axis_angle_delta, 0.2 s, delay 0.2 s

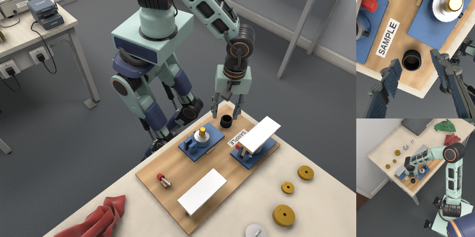R 401 -176 99, 1 0 -100, -91 -42 0, 55. Camera 535 -726 777, -30 53 -79, 87 50 0

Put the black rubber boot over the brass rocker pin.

position: 0.6 1.9 -1.0; rotation: 0.87 0.50 -0.01 0.5
